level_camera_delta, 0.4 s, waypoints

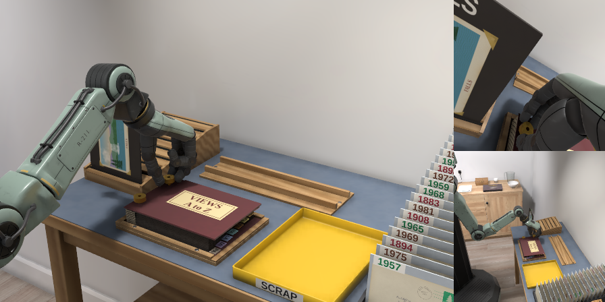R -131 597 1223, 0 100 1, 77 0 64, 19, tips 20 37 149, 31 74 150, 8 75 150, -14 49 80. Base. Camera 666, -1 41 91, 100 2 0

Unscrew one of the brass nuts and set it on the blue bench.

R500496500500500500482t501514496i499493498m500494497r500500495 B500500500
